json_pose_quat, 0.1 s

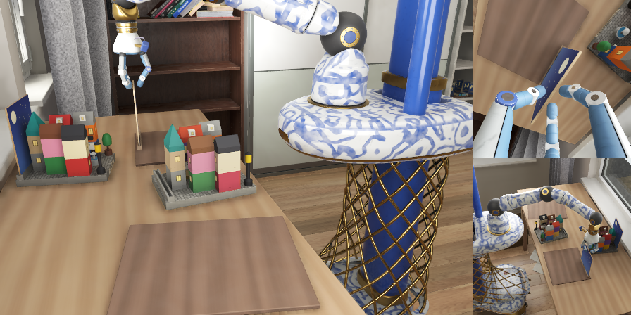R 571 -343 197, 0 1 -100, 100 -4 0, 26, tips 0 -21 147, 18 11 147, -18 10 147. Base. Camera 613 950 447, -26 -89 -37, -96 28 -1
{"arm": {"position": [0.571, -0.343, 0.197], "rotation": [0.001, -0.721, -0.693, -0.003], "gripper": 0.026, "thumb": [0.000, -0.021, 0.147], "index": [0.018, 0.011, 0.147], "middle": [-0.018, 0.010, 0.147]}, "base": [0.000, 0.000, 0.000]}

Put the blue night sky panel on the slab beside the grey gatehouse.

{"arm": {"position": [0.571, -0.341, 0.182], "gripper": 0.025, "middle": [-0.018, 0.011, 0.147]}}
